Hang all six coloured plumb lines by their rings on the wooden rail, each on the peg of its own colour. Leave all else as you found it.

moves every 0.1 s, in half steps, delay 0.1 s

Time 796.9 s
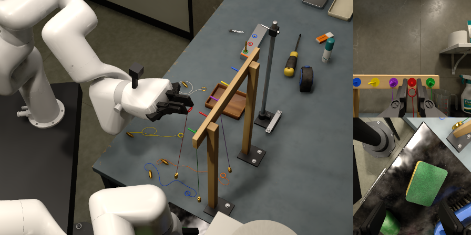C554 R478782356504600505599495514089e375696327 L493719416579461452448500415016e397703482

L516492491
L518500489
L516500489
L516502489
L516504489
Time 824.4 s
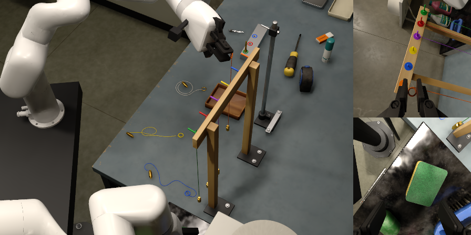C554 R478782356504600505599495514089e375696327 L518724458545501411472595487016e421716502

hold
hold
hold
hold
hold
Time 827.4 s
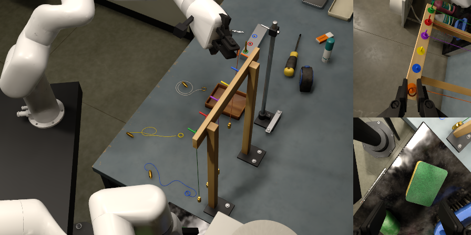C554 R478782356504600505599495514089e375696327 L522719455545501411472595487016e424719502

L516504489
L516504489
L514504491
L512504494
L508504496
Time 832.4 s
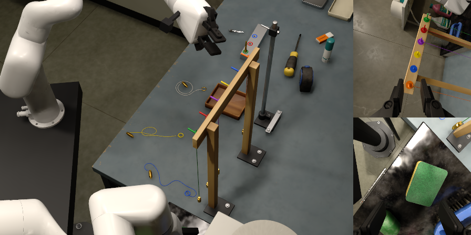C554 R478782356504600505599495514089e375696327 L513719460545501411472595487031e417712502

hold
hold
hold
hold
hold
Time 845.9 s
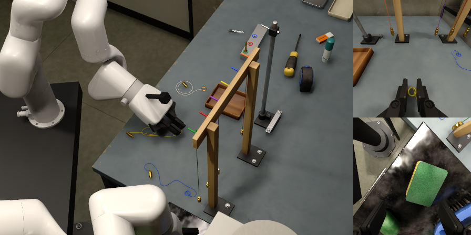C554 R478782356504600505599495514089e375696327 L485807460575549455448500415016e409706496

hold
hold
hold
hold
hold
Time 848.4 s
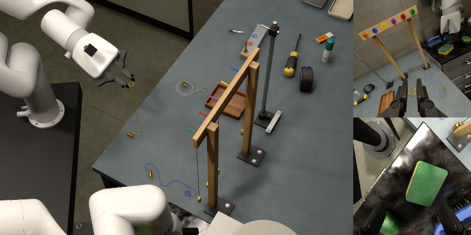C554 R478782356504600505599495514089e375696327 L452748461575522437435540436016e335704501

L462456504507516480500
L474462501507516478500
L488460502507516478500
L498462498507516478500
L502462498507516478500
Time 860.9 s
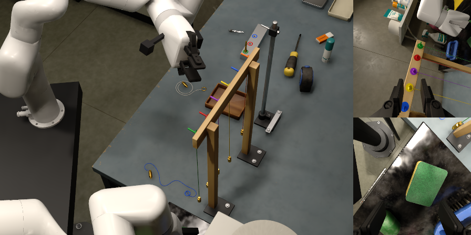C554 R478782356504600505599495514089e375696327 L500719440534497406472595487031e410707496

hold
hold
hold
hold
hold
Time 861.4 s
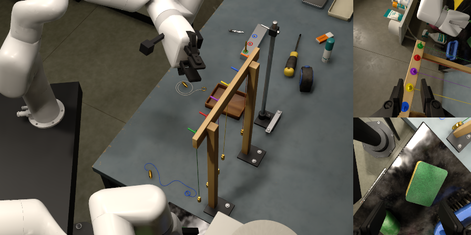C554 R478782356504600505599495514089e375696327 L500719440534497406472595487031e410707496

hold
hold
hold
hold
hold
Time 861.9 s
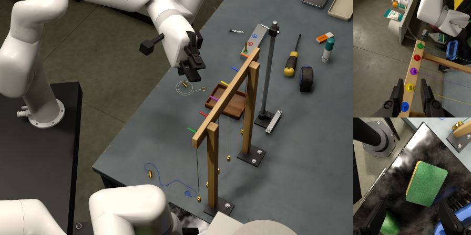C554 R478782356504600505599495514089e375696327 L500719440534497406472595487031e410707496

hold
hold
hold
hold
hold
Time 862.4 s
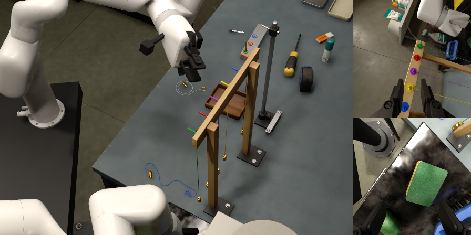C554 R478782356504600505599495514089e375696327 L500719440534497406472595487031e410707496

hold
hold
hold
hold
hold
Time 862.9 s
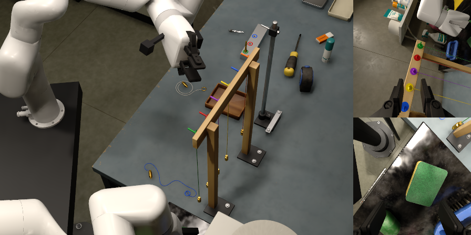C554 R478782356504600505599495514089e375696327 L500719440534497406472595487031e410707496

hold
hold
hold
hold
hold
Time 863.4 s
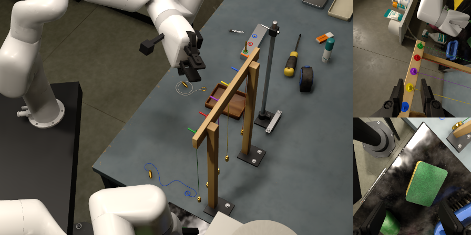C554 R478782356504600505599495514089e375696327 L500719440534497406472595487031e410707496

hold
hold
hold
hold
hold
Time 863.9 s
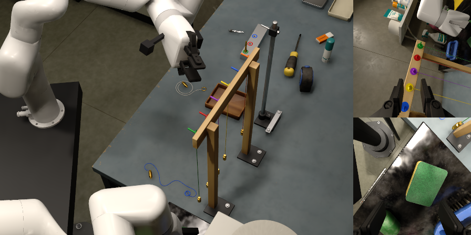C554 R478782356504600505599495514089e375696327 L500719440534497406472595487031e410707496

hold
hold
hold
hold
hold
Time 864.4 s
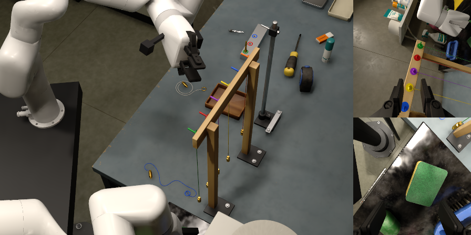C554 R478782356504600505599495514089e375696327 L500719440534497406472595487031e410707496

hold
hold
hold
hold
hold
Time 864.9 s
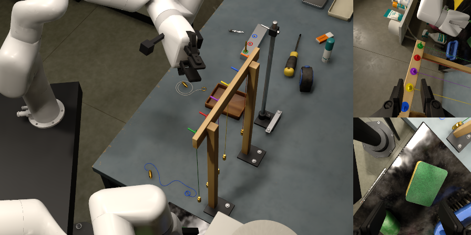C554 R478782356504600505599495514089e375696327 L500719440534497406472595487031e410707496

hold
hold
hold
hold
hold
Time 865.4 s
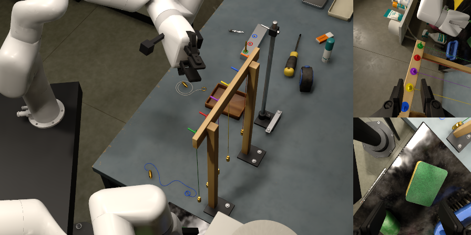C554 R478782356504600505599495514089e375696327 L500719440534497406472595487031e410707496

L498514494499496514500
L496530488499492530500
L491556476498490538500
L491574468498488538500
L488596462500488538500
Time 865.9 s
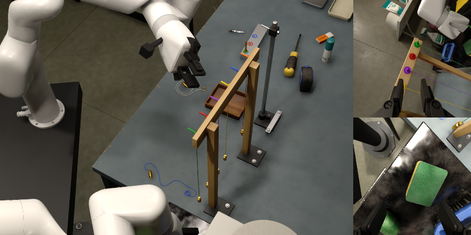C554 R478782356504600505599495514089e375696327 L499724438539502408458589484031e407705496

L486594461499488536500
L486598463500490538500
L488600462500488538500
L489600464500488538500
L486602463498488538500
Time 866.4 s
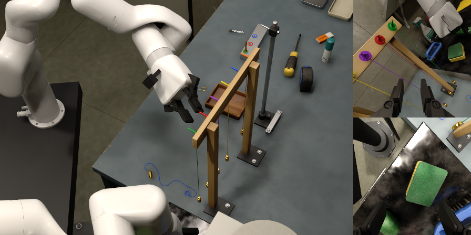C554 R478782356504600505599495514089e375696327 L497749428545515412433571478031e405704493

L489600466498488538500
L486602463500488538500
L489598464499488536500e523518473
L489600468499488536500e527522471
L489604468500488538500
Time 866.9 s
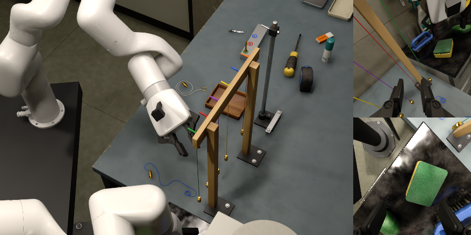C554 R478782356504600505599495514089e375696327 L494774419546529416416545469031e410708488

L489600468497488536500
L487600469498488538500
L489592472500490538500
L495568484499488536500
L498548494499488534500
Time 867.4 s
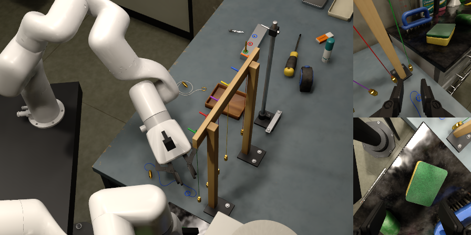C554 R478782356504600505599495514089e375696327 L491799411542542420409515460031e418715483

L498522500499492522500
L500508500
hold
hold
hold
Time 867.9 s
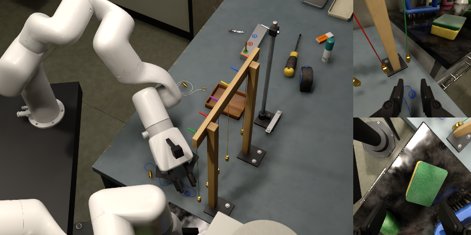C554 R478782356504600505599495514089e375696327 L490806410539548422410500456031e420717483

hold
hold
hold
hold
hold
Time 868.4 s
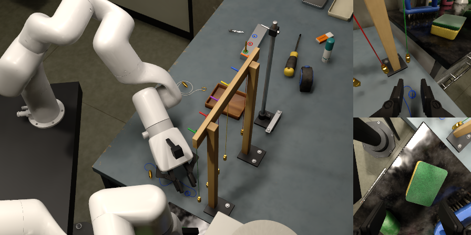C554 R478782356504600505599495514089e375696327 L490806410539548422410500456031e420717483

hold
hold
hold
hold
L500512500500500502492
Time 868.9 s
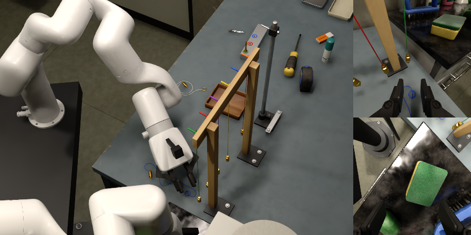C554 R478782356504600505599495514089e375696327 L490806410539548422410500456031e420717483

L502522500
L500528500
L500518500
L500514500
L500510500500500500494
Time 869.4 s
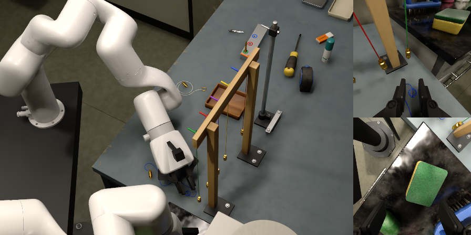C554 R478782356504600505599495514089e375696327 L490810410539549422410500456023e422720482

L500506500
L500506500
hold
hold
L500502500
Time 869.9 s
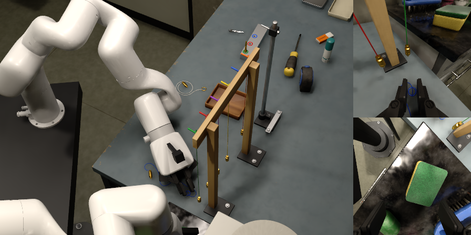C554 R478782356504600505599495514089e375696327 L490811410539548422410500456017e423721482

hold
hold
hold
hold
hold
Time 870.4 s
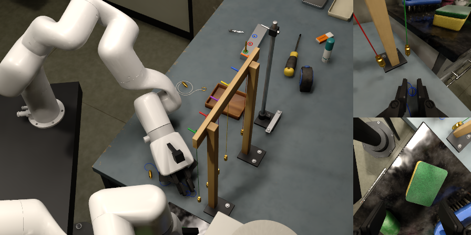C554 R478782356504600505599495514089e375696327 L490811410539548422410500456017e423721482

hold
hold
hold
L500502500500500500495
hold
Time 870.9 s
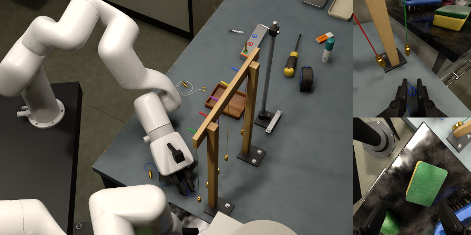C554 R478782356504600505599495514089e375696327 L490811410539548422410500456017e423721482

L500502500500500500495
hold
hold
L500496500
L500488500
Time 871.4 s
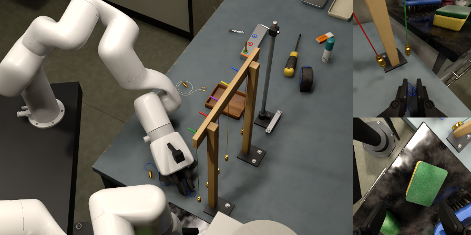C554 R478782356504600505599495514089e375696327 L490811410539548421410500456016e423721482

L498476500
L496468500
L496476502
L498490502
hold
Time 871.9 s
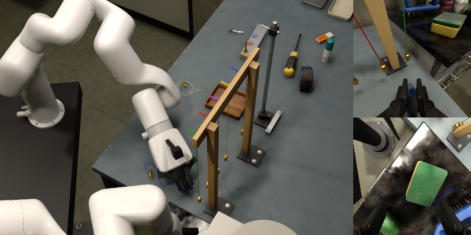C554 R478782356504600505599495514089e375696327 L490806410539548422410500455016e420717483

hold
hold
hold
hold
hold
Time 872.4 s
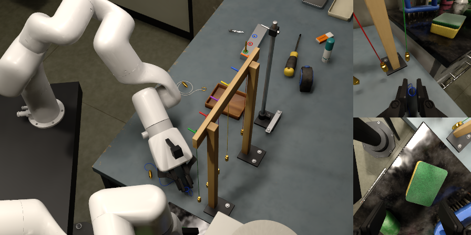C554 R478782356504600505599495514089e375696327 L490806411539548422410500456016e420717483

hold
hold
hold
hold
hold
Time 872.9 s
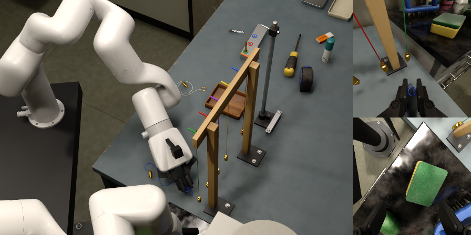C554 R478782356504600505599495514089e375696327 L490806411539548422410500456016e420717483

hold
hold
hold
hold
hold
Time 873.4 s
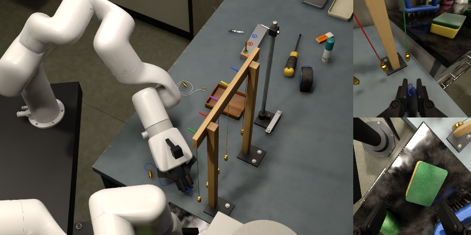C554 R478782356504600505599495514089e375696327 L490806411539548422410500456016e420717483

hold
hold
hold
hold
hold
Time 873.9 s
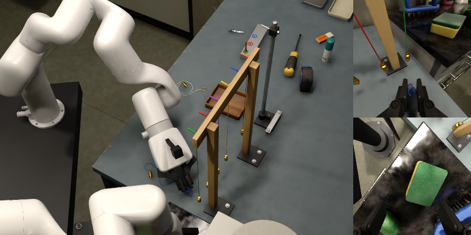C554 R478782356504600505599495514089e375696327 L490806411539548422410500456016e420717483

hold
hold
hold
hold
hold
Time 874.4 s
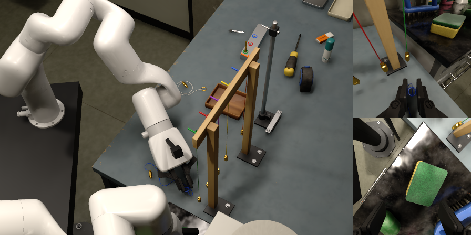C554 R478782356504600505599495514089e375696327 L490806411539548422410500456016e420717483

hold
hold
hold
L496474502500502494500
L490446504502504488500e468470503
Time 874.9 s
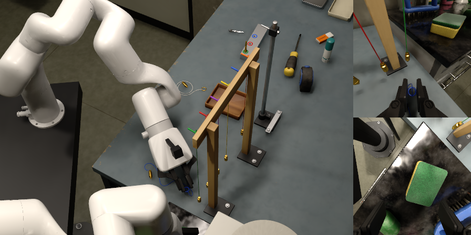C554 R478782356504600505599495514089e375696327 L490806411539548422410500456016e420717483

L482426509501506480500
L472428511501508478500
L469430517501508476500
L469424515501508474500
L467430515501508476500
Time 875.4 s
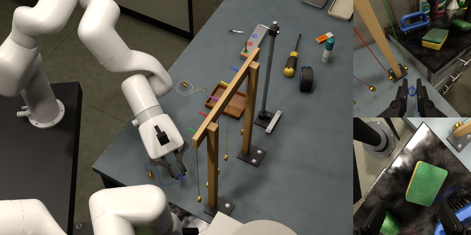C554 R478782356504600505599495514089e375696327 L485790413542542420410515460016e409708486

L469428517501508474500
L469426517501508474500
L467426515501508474500
L469428517501508476500
L469430517501508476500
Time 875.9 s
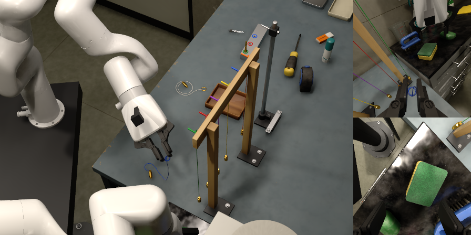C554 R478782356504600505599495514089e375696327 L476772417546533417413536466016e395700492

L469428517501508476500
L467428515501508474500
L471428519501508474500
L469430517501508476500
L471438517501508476500
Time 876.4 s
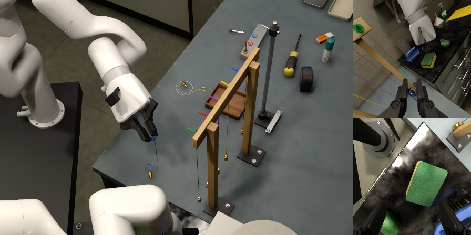C554 R478782356504600505599495514089e375696327 L468754422546524415421555472016e381696498

L469448515501508476500
L473456515501508474500
L476458513501508474500
L486462509501508474500
L492464504501508476500
